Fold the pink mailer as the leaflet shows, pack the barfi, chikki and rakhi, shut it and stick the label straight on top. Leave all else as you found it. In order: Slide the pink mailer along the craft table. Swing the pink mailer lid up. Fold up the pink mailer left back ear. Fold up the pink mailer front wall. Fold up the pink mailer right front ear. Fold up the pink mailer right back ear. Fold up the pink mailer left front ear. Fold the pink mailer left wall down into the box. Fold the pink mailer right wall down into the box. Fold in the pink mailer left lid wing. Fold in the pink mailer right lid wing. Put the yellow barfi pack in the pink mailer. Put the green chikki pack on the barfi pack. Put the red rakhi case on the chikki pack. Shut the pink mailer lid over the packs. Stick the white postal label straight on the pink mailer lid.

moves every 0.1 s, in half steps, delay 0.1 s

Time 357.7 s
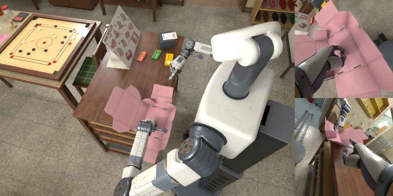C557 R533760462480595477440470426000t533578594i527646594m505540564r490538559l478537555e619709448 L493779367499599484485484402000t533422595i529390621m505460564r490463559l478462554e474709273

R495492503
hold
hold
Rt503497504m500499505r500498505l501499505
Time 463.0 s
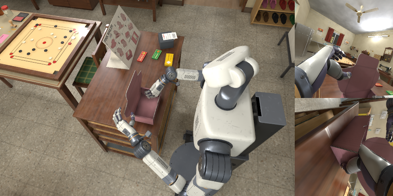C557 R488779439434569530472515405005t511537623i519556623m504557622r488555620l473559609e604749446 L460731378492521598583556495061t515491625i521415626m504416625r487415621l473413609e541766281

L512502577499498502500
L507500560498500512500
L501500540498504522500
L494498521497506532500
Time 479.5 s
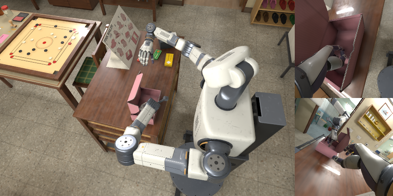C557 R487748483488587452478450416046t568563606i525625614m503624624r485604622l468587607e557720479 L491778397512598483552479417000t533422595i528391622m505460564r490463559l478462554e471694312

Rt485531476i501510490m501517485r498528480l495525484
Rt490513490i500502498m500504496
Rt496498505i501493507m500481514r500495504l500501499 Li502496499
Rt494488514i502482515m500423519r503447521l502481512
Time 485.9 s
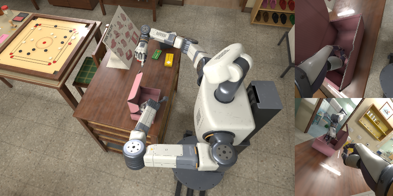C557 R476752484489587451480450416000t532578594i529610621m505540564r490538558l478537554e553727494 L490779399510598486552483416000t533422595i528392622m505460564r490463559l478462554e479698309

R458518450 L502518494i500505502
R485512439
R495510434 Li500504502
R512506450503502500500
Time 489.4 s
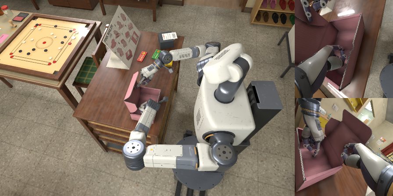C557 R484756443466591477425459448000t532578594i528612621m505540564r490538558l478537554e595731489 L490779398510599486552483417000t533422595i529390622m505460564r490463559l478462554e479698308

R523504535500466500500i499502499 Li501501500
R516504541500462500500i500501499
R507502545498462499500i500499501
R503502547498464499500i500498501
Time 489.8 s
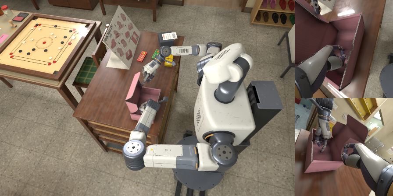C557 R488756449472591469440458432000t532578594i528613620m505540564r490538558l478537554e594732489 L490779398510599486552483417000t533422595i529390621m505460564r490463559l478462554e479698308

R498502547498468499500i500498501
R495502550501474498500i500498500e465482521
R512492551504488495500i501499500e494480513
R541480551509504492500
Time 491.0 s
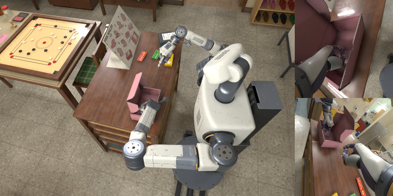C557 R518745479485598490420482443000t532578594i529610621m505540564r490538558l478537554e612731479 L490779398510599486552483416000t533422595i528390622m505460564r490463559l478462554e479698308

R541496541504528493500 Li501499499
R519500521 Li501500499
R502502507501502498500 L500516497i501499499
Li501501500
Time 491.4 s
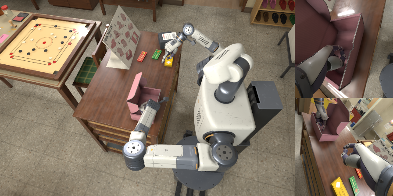C557 R525744486488599494411486456000t532578594i529610621m505540564r490538558l478537554e617735473 L490779398510598486552483417000t533422595i529390621m505460564r490463559l478462554e479698308

R496502502 L500516497
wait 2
Rt500497504i499499500m500500501
Rt499480520i497498501m500497514r500498505l501499502
Rt493453531i495497503m500516546r499502536l502496518
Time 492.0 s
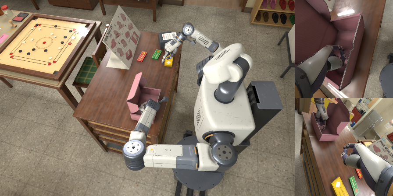C557 R525744486488599495411487456000t532578595i529610621m505540564r490538558l478537554e617735473 L490779398510598486552483417000t533422595i529390621m505460564r490463559l478462554e479698308

Rt488428527i494496503m499544558r497533560l499511545
Rt486432512i495497502m499565544r497564556l494548551
Rt488451499m499553518r498562529l492569529 Li500501501
Rm499528502r500537505l496552506
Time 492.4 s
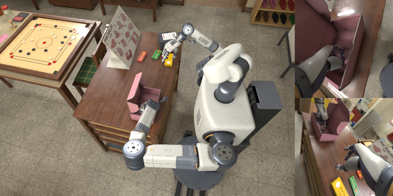C557 R525744486488599495411487456078t520504627i522606624m504588626r487578623l475561608e617735473 L490779398510598486552483417000t533422595i529390621m505460564r490463559l478462554e479698308

Rt497490497m500511499r500517498l498527493
Rm500504499r500509498l500509496 L500518497
Rl500506497
R497504503e504494495 L500520497e501500514
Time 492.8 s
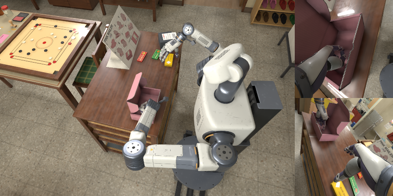C557 R525744486488599495411487456096t515489623i521606624m504606626r487604622l472602604e617735473 L490779398510598486552483416000t533422595i529390622m505460564r490463559l478462554e479698308

Rr500501500e505486491 Le503496515
Re506480487 Le503494515
R496504502e506476487 Le505492517
Re507474485 Le503490518
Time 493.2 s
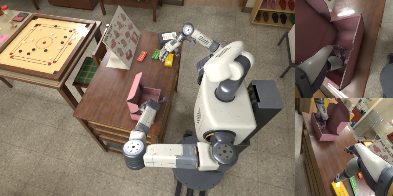C557 R525744486488599495411487456096t515488623i521606624m504606625r487607621l472605602e617732471 L490779398510599486552483416000t533422595i529390622m505460564r490463559l478462554e480697309

Re505472484 Le505488519
R497502503e505470484 Li501500500e506488518
Re504470485 Le506490518
Re504476488 L500518497e506492518
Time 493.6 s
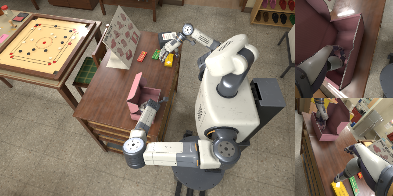C557 R525744486488599495411487456096t515488623i521606624m504606625r487607622l472605602e619726468 L490779398510598486552483416000t533422595i529390622m505460564r490463559l478462554e480694310

Re503480490 Le505492517
R497500503 Li501500499
Re501492496 Le503496515
R497502503
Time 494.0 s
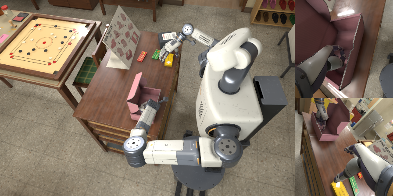C557 R525744486488599495411487455096t515488623i521606624m504606625r487607622l472605602e619723467 L490779398510599486552483416000t533422595i529390621m505460564r490463559l478462554e481693311

hold
Li500499500
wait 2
R496502502 L501516496i500500501
R493502499 L499516492 B500499498
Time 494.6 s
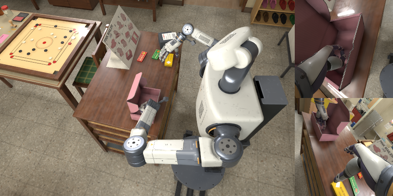C557 R525744486488599495411487456096t515488623i521606624m504606625r487607622l472605602e619723467 L490779398510599486552483416000t533422595i529390621m505460564r490463559l478462554e481693311

R487502494 L496516486491498495500 B499498496
R482502488500498500500 L492516481491496495500i501501501 B499497493
R477502484500496500500 L493516474 B499495491
R472502480498494499500 L490518468490494497500i501502501 B499493488
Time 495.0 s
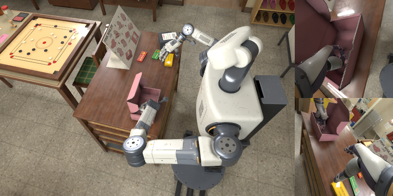C557 R525744486488599495411487456096t515488623i521606624m504606625r487607622l472605602e620723468 L490779398511598486552483416000t533422595i529390621m505460564r490463559l478462554e480692311

R466502475498494499500 L488518461490494497500 B498492486
R464502471500492500500 L487518456491492495500i501501500 B498492484
R461502466500492500500 L488518449491492495500 B499490482
R456500462500492500500 L486518445491492495500i501500500e498490467 B498489480
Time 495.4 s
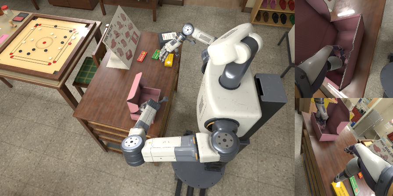C557 R525744486488599495411487456096t515488623i521606624m504606625r487607622l472605602e622723474 L490779399510599487552483416000t533422595i529391622m505460564r490463559l478462554e478692311

R453502459500492500500 L484518443491492495500 B498489479
R455502458500490500500 L487518440490490497500 B499488478
R450502454499490502500 L484518438491490495500 B498488477
R449502455499490502500 L483518435489490494500 B498487477
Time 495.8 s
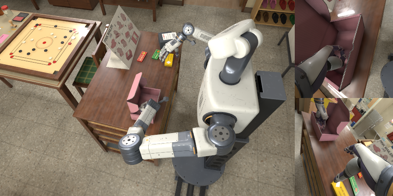C557 R525744486488599495411487456096t515488623i521606624m504606625r487607622l472605602e625723482 L490779399510599487552484416000t533422595i528391622m505460564r490463559l478462554e476691313

R451502452500490500500 L485518433489490494500i502499500 B499487476
R451502452498490499500 L486518435490490497500e503490458 B499487476
R451502455498490499500 L487518437490490497500i502499499 B499487477
R453500456500490500500 L487518437489490494500 B500488478
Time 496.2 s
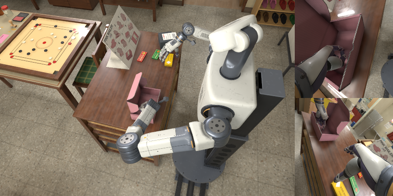C557 R525744486488599495411487456096t515488623i521606624m504606625r487607622l472605602e627722489 L490779399510599487552484416000t533422595i528391622m505460564r490463559l478462554e475690313

R457502457500490500500 L487518440489490494500i503498499 B500488478
R459502459500492500500 L489518444491492495500i503499500 B500489480
R462502461499492502500 L492518447491492495500 B500490481
R465502467499492502500 L492518452491492495500i503498499e503490474 B500491483
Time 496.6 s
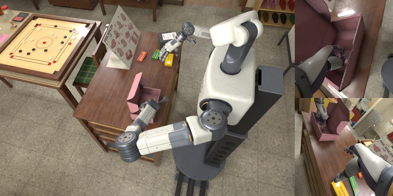C557 R525744486488599495411487456096t515488623i521606624m504606625r487607622l472605602e629720499 L490779399510599487552484416000t533422595i528391622m505460564r490463559l478462554e474689314

R470502473500494500500e474488525 L493518458489494494500i503497499e501490483 B500492485
R475502477500494500500 L495516465489496494500e501492486 B500493488
R478500482 L496516471489496494500e502496488 B501495490
R483502486 L498518477e500496497 B501496492
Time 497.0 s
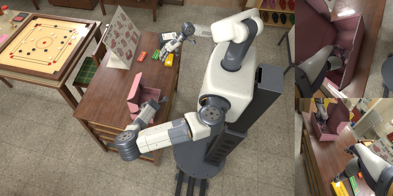C557 R525744486488599495411487456096t515488623i521606624m504606625r487607622l472605602e630718505 L490779399510599486553483417000t533422595i529391621m505460564r490463559l478462554e473688315

R486502491498498499500 L497518485491498495500e498496506 B500497495
R493502496 L500518490
Li502497499
R496502502500500500500 L501516498
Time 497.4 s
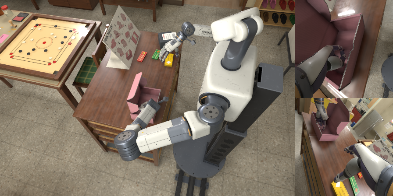C557 R525744486488599494411487456096t515488623i521606624m504606625r487607622l472605602e629718507 L490779398510599486553483417000t533422595i529390621m505460564r490463559l478462554e473688315

hold
L501514498
hold
hold
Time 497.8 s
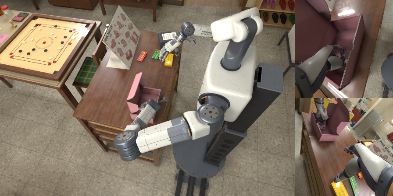C557 R525744486488599494411487456096t515488623i521606624m504606625r487607622l472605602e630718507 L490779398511598486553483417000t533422595i529389621m505460564r490463559l478462554e473688315

hold
R497508516500508497500t500506501i500497501m500496500r500496500l500497502 L500482500
R497512532501518496500t500509501i500488501m500488500r500488500l500491505 L500446500
R499516543501522496500t500509501i500489501 L507404498496504499500i500501500e496428492
R503514541501522496500t499506500i500495500m500495500r500495500l500496502 L520386488500508503500i498502501e502420473
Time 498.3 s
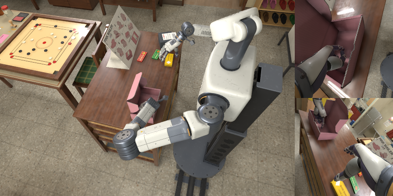C557 R524745490490599496408489462088t516495624i521598626m504599625r487599622l472599605e631718506 L490773398512598484552480417000t533422595i531388621m505460564r490463559l478462554e473681314

R504514539501522496500t499504501r500498500l500498501 L524384471503512505500e515424450
R502514535501522496500t500501500i500499500m500499500 L518398453506514505500e530436422
R500514538502522494500i500498500 L498424423512518504500e560452373
R500514538502522494500 L484452399517524504500e595474340
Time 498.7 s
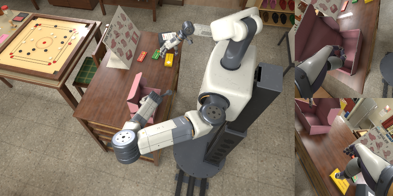C557 R525748498492600497403491477081t515499625i521595625m504595625r488595622l472596607e631719505 L494751392507599486546485412000t533422595i529390622m505460564r490463559l478462554e479667299

R499512536501522496500 L477472389519526505500e621494330
R500512531501520496500 L478482391519524505500e634512351
R500512531501518496500 L472490405517524504500e633530379
R502514533501516496500 L462498420515524504500e615548410
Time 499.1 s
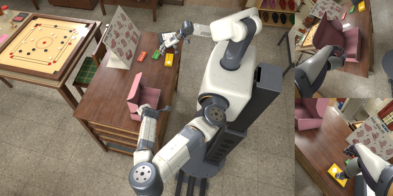C557 R525751505495600499401495491080t515499624i521594625m504594625r488595622l472596607e631719504 L489745370502600499531498405000t533422595i529390622m505460564r490463559l478462554e504669268

R500514531501516496500 L453504428515524504500
R499512533501518496500 L446508427513526503500
R499512533501518496500 L436510427513528500500
R501514534501520496500 L429514426513532500500
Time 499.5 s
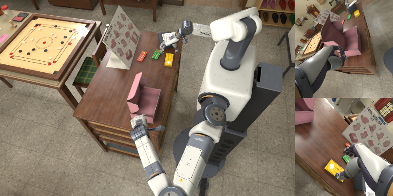C557 R525753511497600499400497501081t515499624i521594625m504594625r488595622l472596607e631720504 L481745358500600508517507402000t533422595i529390622m505460564r490463559l478462554e518675260

R501516537502522494500 L424516425516534500500
R499512530503516497500 L440512443513526500500
R499506514501508498500 L469504472507514501500
hold
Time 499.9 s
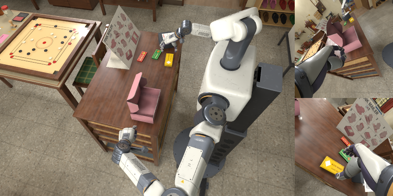C557 R525756518500600500401500515081t515499624i521594625m504594625r488595622l472596607e629721504 L467748343503598517496517402000t533422595i529390622m505460564r490463559l478462554e517675261

hold
hold
hold
hold
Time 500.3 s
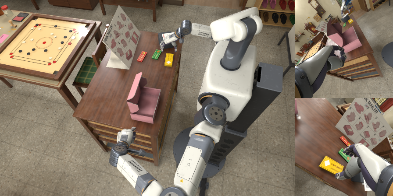C557 R525756518500600500401500516081t515499624i521594625m504594625r488595622l472596607e629721504 L467748343503598517495517402000t533422595i529390622m505460564r490463559l478462554e517675261

hold
R501498498 L501500498
hold
hold
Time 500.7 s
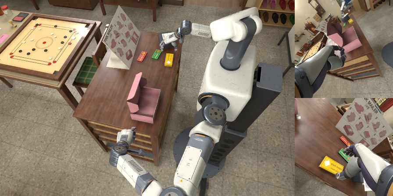C557 R525755518500600500401500516081t515499624i521594625m504594625r488595622l472596607e629721504 L467748343503598517495517402000t533422595i529390622m505460564r490463559l478462554e517675261

L500500500
hold
R500508500
R500540500
R500572500
R500588500
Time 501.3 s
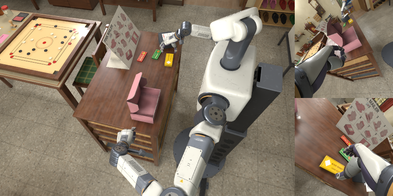C557 R525762518500600500401500516081t515499624i521594625m504594625r488595622l472596607e630723503 L467748343503598517495517402000t533422595i529390622m505460564r490463559l478462554e517675260

R499582502
R500566500
R500550500
R500538500
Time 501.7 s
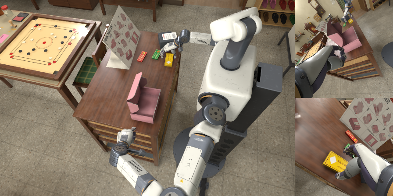C557 R525775518501600500401501516081t515499624i521594625m504594625r488595622l472596607e629727499 L467748343503598517495517402000t533422595i529390622m505460564r490463559l478462554e517675260

R500532500
R500520500
hold
hold
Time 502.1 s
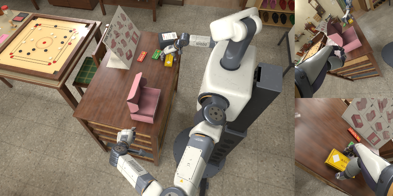C557 R525781518500600500401500516081t515499624i521594625m504594625r488595622l472596607e629729498 L467748343503598517495517402000t533422595i529390622m505460564r490463559l478462554e517675260

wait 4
R503498500
hold
hold
hold
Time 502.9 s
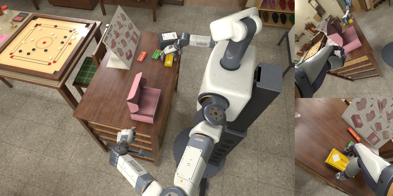C557 R525780518500600500401500516081t515499624i521594625m504594625r488595622l472596607e629729498 L467748343503598517495517402000t533422595i529390622m505460564r490463559l478462554e517675260

Rt500505500i500495500m500495500r500495500l501496502
hold
Rt500505500i500495500m500495500r500495500
Rt500505500i500495500m500495500r500495500l500494501
Rt500505500i500495500m500495500r500495500l500493501
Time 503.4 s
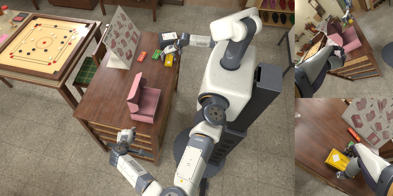C557 R525780518500600500401500516070t515504624i521589625m504589625r488590622l473591608e629729498 L467748343503598517495517402000t533422595i529390622m505460564r490463559l478462554e517675260

Rt500505500i500495500m500495500r500495500l500493501
Rt500505500i500495500m500495500r500495500l500495500
Rt500505500i500495500m500495500r500495500l500496500
Rt500505500i500495500m500495500r500495500l500496500
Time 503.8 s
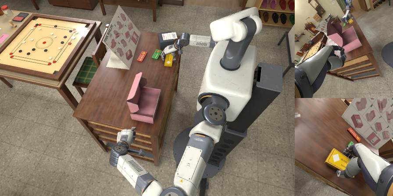C557 R525780518500600500401500516059t515509624i521582625m504583625r488584622l473583609e629729498 L467748343503598517495517402000t533422595i529390622m505460564r490463559l478462554e517675260

Rt499500500i500495500m500495500r500495500l500496500
Rt500502500i500499500m499500500r500495500
Rt500507500i500498500m500500499
Rt501514499i500497499m500500499r500499500
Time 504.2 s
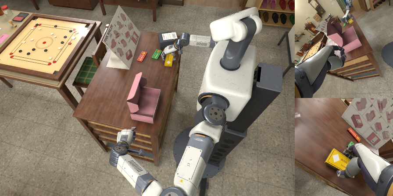C557 R525780518500600500401500516056t515509624i521580626m504580625r488579622l473578609e629729498 L467748343503598517495517402000t533422595i529390622m505460564r490463559l478462554e517675260

Rt500514499i500496500m500498500
Rt500514499i500494499m500496500l500499500
Rt500512499i500493500
hold
Rt499512499l500499500
Ri500493499
hold
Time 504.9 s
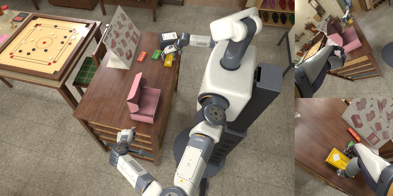C557 R525780518500600500401500516053t516512624i521580626m504580625r487580622l473577609e629729498 L467748343503598517495517402000t533422595i529390622m505460564r490463559l478462554e517675260

R500484500
R500454500
R497420500
R498396499
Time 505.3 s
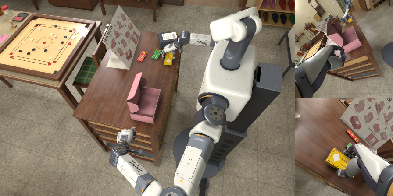C557 R525772518500600500401500516053t515512624i521580625m504580625r487580622l473577609e630726500 L467748343503598517495517402000t533422595i529390622m505460564r490463559l478462554e517675260

R497386487
R493388471
R486412442500502500500
R480446411
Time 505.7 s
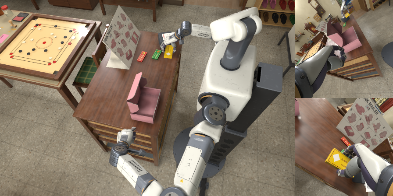C557 R524751512500600501401500516053t515512624i521580625m504580625r487580622l473577609e628720506 L467748343503598517495517402000t533422595i529390622m505460564r490463559l478462554e517675260

R476478390500504500500e462520505
R474494383e450534498
R472502382498504499500e438546491
R472504382e427554482
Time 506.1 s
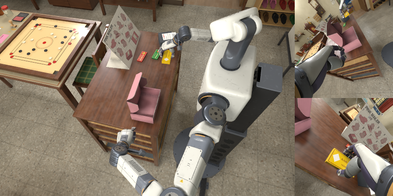C557 R519749490501600501402500519053t515512624i521580625m504580625r487580622l473577609e619726506 L467748343503598517495517402000t533422595i529390622m505460564r490463559l478462554e517675260

R472504382500502500500
R472504382500502500500
R472504382499504502500
R472504382
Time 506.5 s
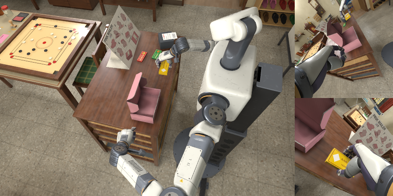C557 R514750466500600501402500521053t515512624i521580625m504580625r487580622l473577609e602739498 L467748343503598517495517402000t533422595i529390622m505460564r490463559l478462554e517675261

R472504382498502499500
R470502382
R468500384
R466500384500500500500
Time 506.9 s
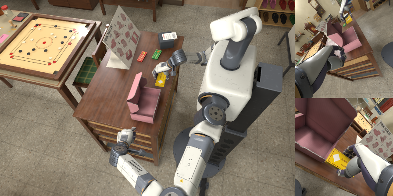C557 R509750446501600500402501522053t515512624i521580625m504580625r487580622l473577609e588747487 L467748343503598517495517402000t533422595i529390622m505460564r490463559l478462554e517675261

R464500386500502500500
R463502384
R451510395
R436524414
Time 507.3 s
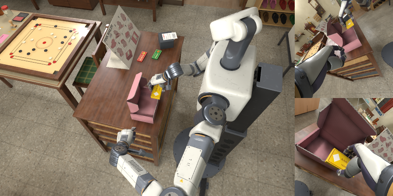C557 R501751422501600501403501523053t515512624i521580625m504580625r487580622l473577609e570752468 L467748343503598517495517402000t533422595i529390622m505460564r490463559l478462554e517675261

R427544443
R431564474e483498486
R450578495e505502507
R471584504
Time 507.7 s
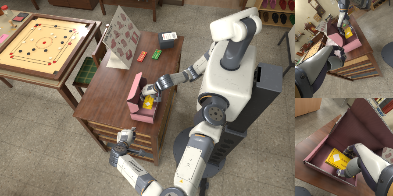C557 R488761412501600501403501523053t515512624i521580625m504580625r487580622l473577609e562752458 L467748343503598517495517402000t533422595i529390622m505460564r490463559l478462554e517675261

R488580505
R495570506
R497552503
R499540502
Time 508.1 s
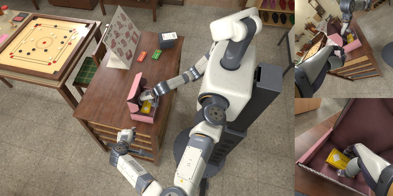C557 R485775413501600500403501523053t515512624i521580625m504580625r487580622l473577609e567754460 L467748343503598517495517402000t533422595i529390622m505460564r490463559l478462554e517675260

R500524503
R502512501
hold
hold
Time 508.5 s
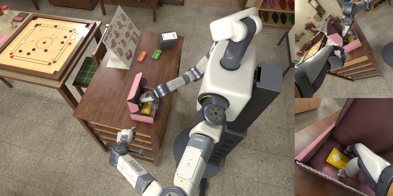C557 R485780413501600500403501523053t515512624i521580625m504580625r487580622l473577609e569754460 L467748343503598517495517402000t533422595i529390622m505460564r490463559l478462554e517675260

Rt501512499i500494500
Rt500506500i500497500m500498500r500499500
Rt500499500i500501500m500501500r500501500
Rt500498500i500502500m500502500r500503500l500503500
Rt500496500i500504500m500505500r500505500l500505500
Rt500493500i500507500m500508500r500508500l500513500
Rt500495500m500506500l501509500
hold
